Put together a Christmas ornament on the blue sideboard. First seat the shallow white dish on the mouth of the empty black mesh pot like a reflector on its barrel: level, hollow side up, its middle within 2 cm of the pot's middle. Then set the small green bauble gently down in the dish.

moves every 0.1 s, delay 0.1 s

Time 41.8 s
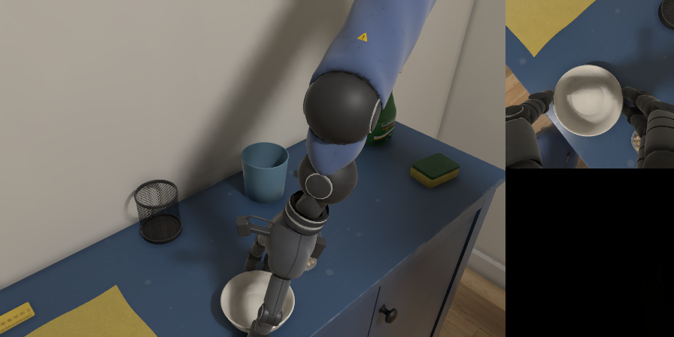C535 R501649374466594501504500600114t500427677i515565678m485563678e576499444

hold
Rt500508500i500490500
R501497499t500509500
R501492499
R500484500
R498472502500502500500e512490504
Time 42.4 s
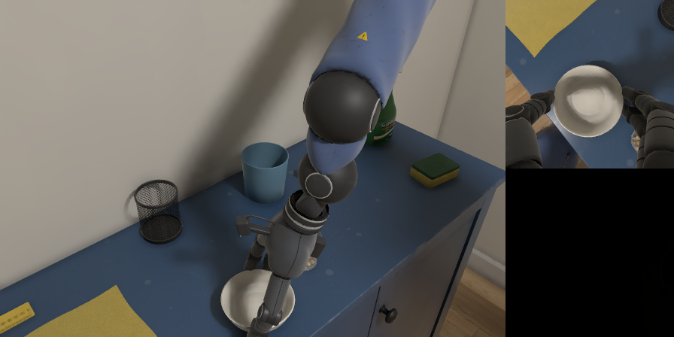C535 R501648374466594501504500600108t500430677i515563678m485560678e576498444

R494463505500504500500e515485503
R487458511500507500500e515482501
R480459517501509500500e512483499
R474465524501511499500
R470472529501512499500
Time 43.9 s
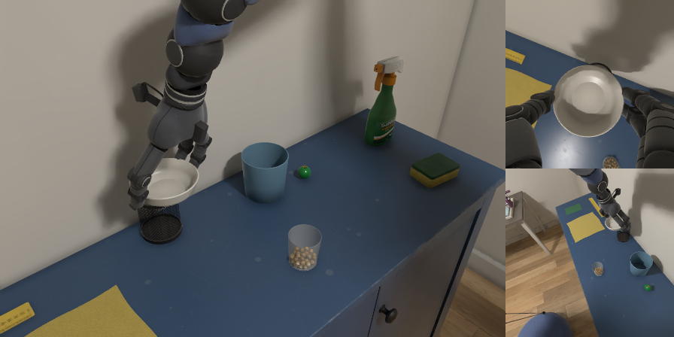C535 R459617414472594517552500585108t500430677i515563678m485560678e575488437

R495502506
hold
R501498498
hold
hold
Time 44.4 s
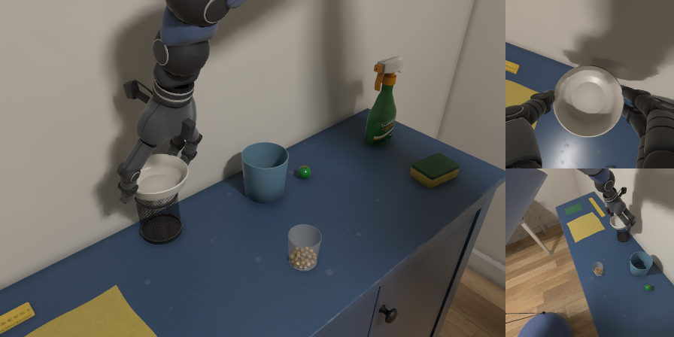C535 R455618418471594518553500585108t500430677i515563678m485560678e573489436

hold
R499503502
R498508505
R498510504
R499507501
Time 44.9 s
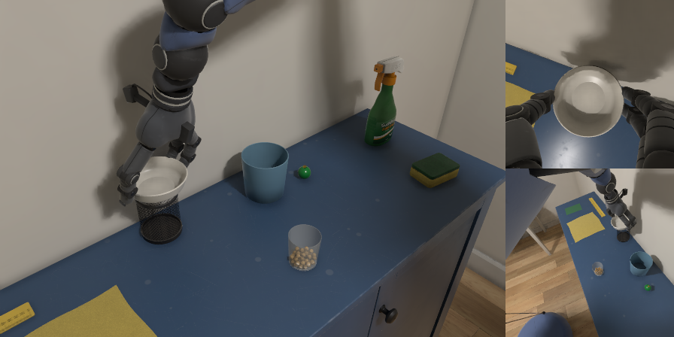C535 R455621419472594518553500585108t500430677i515563678m485560678e572491436

R501505499
R502503499t500507501i500494500m500496500
R501501499t500502500i500498500m500499500
Rt500499500i500501500m500501500
Rt500498500i500502500m500502500
R501499499t500497500i500503500m500503500
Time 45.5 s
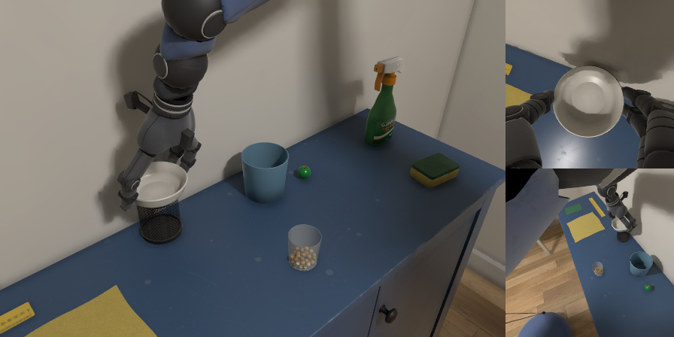C535 R454624420471594518553500585111t500429676i515564678m485561678e571492436

Rt500496500i500504500m500504500
Rt500492500i500510500m500513500
Rt500496500
hold
Rt500502500
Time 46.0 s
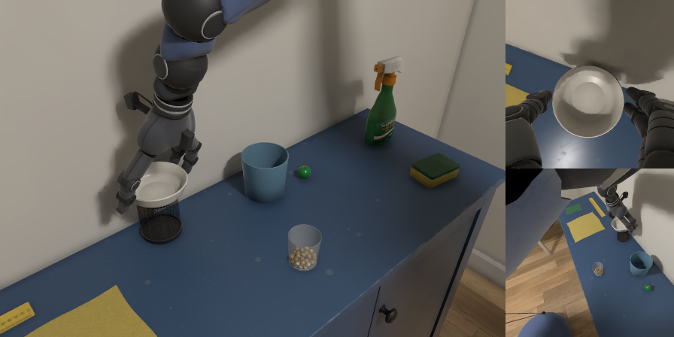C535 R454624420471594518553500585129t500422676i515574678m485574678e571492436

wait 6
R501498498
hold
hold
hold
R503488499
R506478499
R514466502e517490508
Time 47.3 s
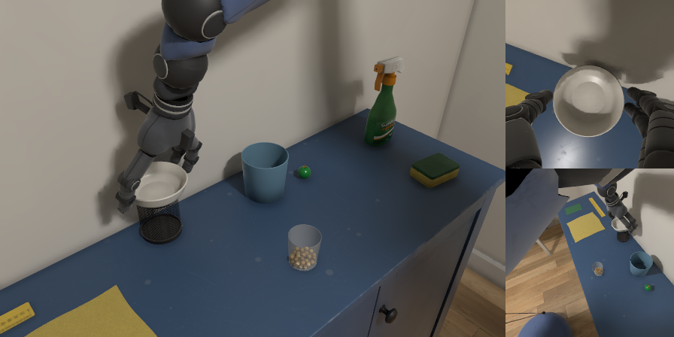C535 R455623419471594518553500585128t500424676i515575678m485575678e572492436

R525462506t500505500i500495500m500496500e527488514
R536468512500499499500t500513500i500488500m500488500e535490520
R544478517501497498500i500488500m500488500e540495524
R548489521501496498500i500488500m500488500
R549497522501495498500t500504500i500488500m500488500
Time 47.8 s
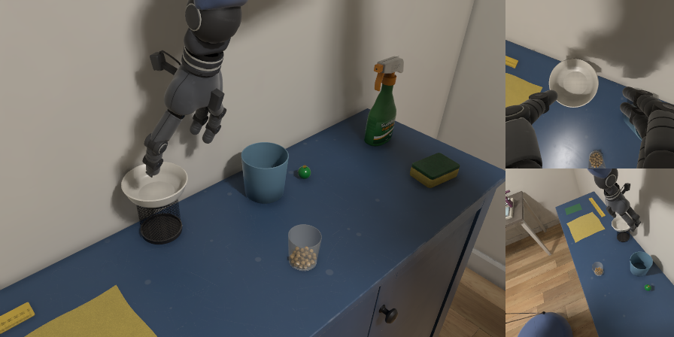C535 R469608425471594518551500586109t500434676i515565678m485565678e589485445

R549502523502495498500t500504500i500488500m500488500
R548505523502496498500t500506500i500488500m500488500e543517528
R548508523502496498500t500508500i500488500m500488500
R548511524501495498500t500509500i500488500m500488500
R547513524501495498500t500509500i500488500m500488500
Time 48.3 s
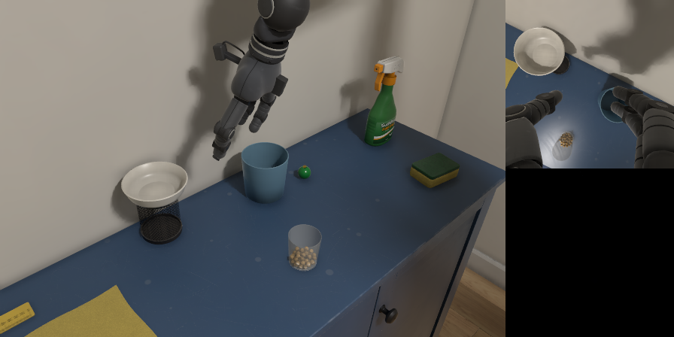C535 R494609437471594518544497590084t500442676i515548678m485548678e613491460

R546515523502496498500t500510500i500488500m500488500e545535524
R544517524502496498500t500512500i500495500m500495500
R542519523502496498500t500512500i500495500m500495500
R536520520502496498500t500512500i500497500m500496500
R529519517502497499500t500501500i500498500m500497500
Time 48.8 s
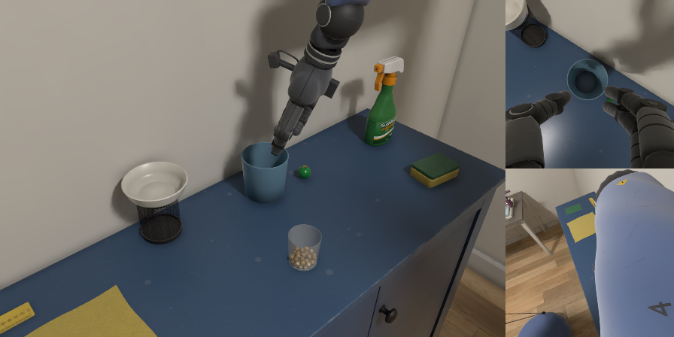C535 R517618451472595517536494593055t500458676i515535678m485535678e639510473

R524518516501498499500t500503499i500494499m500494499e529553512
R519517513501498499500t500501500i500501500m500499500e520550508
R514518510502498498500t500505500i500499500m500498500e514544506
R510517509502498499500t500502500m500501500e510547504
R509516508i500499500m500499500e511559503
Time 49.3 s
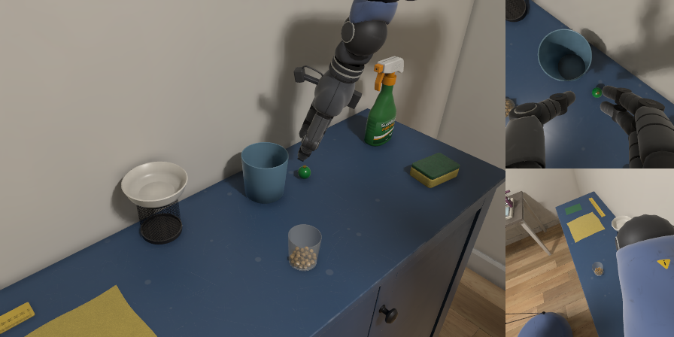C535 R529629459472595517530492595044t500464676i515531678m485530678e653537479

R507517507501499499500i500500501m500501500e506545499
R503520506t500501500i500499500m500499500e502516500
R499510504t500505499i500497499m500497499e501496501
Rt500508499i500495499m500495499e501499500
Rt500501500i500501500m500502500
